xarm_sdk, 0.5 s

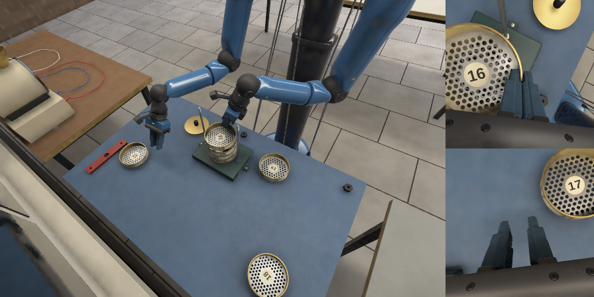R 569 -356 84, 50 3 -86, 6 -100 0, 24. L 365 -132 158, 10 -40 -91, -97 -26 1, 5. Base. Camera 824 241 800, -44 -39 -81, -58 81 -8
right.set_servo_cartesian([569.2, -356.2, 84.4, 179.8, -30.2, 3.6])
right.set_gripper_position(217)
left.set_servo_cartesian([365.0, -132.2, 158.4, 179.3, -24.1, -74.5])
left.set_gripper_position(44)
base.move(0.0, 0.0, 0.0)

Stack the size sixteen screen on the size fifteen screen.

right.set_servo_cartesian([568.6, -356.1, 84.9, 179.8, -30.2, 3.7])
left.set_servo_cartesian([364.4, -132.4, 152.8, 179.9, -24.0, -74.8])
left.set_gripper_position(0)
base.move(0.1, -0.1, 0.0)
